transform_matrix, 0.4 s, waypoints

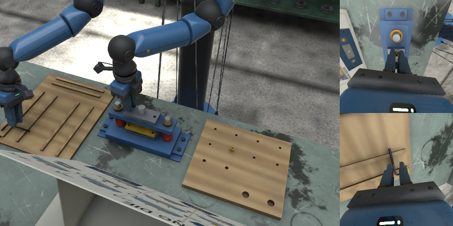R 583 -519 39, 34 -4 -94, 93 -13 34, 20. L 496 -128 121, 0 0 -100, -95 32 0, 12. Base. Camera 1111 138 842, -64 -14 -75, -22 98 1
right matrix: 0.136 0.930 0.341 0.583 0.991 -0.129 -0.044 -0.519 0.003 0.344 -0.939 0.039; gripper: 0.020
left matrix: -0.321 -0.947 0.001 0.496 -0.947 0.321 -0.001 -0.128 0.001 -0.001 -1.000 0.121; gripper: 0.012
base: 0.000 0.000 0.000

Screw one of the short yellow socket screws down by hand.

right matrix: 0.128 0.931 0.342 0.582 0.992 -0.120 -0.045 -0.519 0.000 0.345 -0.938 0.039
left matrix: -0.935 -0.355 -0.001 0.496 -0.355 0.935 -0.003 -0.129 0.002 -0.003 -1.000 0.121; gripper: 0.000
base: -0.001 0.000 0.000
